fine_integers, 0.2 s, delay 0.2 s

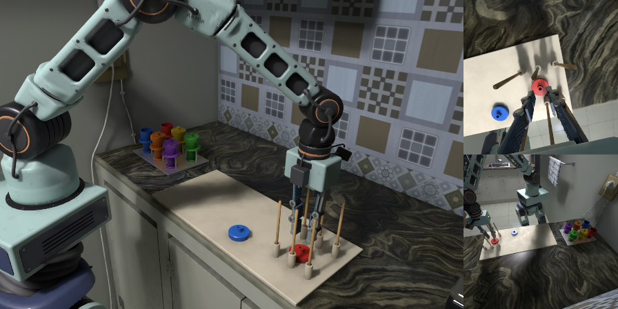R 279 -488 84, 0 1 -100, -34 -94 0, 30. Base. Camera -378 -642 560, 81 41 -42, 46 -89 2
27903,-48763,8389,-30909,5336,90,2961,0,0,0

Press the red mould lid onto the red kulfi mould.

27971,-48632,6305,-30920,5343,86,2962,8,-1,0
